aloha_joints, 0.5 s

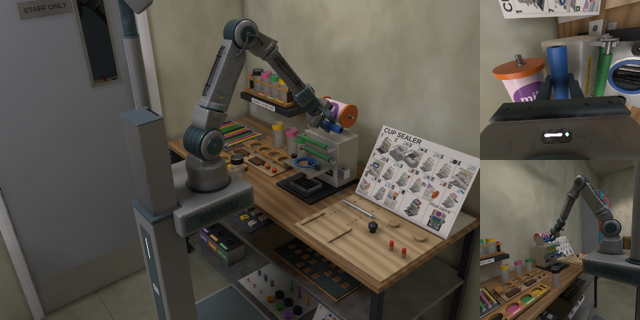R joints -8 25 -15 119 113 10 -24, 631 -33 1037, 64 1 -77, -77 0 -64, 31. Torso joints 589. Base. Camera -618 -1255 1785, 49 75 -46, 82 -57 -7
[-0.142, 0.442, -0.266, 2.081, 1.976, 0.171, -0.413, 0.28, 0.589, 0.000, 0.000, 0.000]

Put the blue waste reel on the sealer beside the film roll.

[-0.259, 0.443, -0.317, 2.087, 2.077, 0.147, -0.447, 0.18, 0.589, 0.000, 0.000, 0.000]
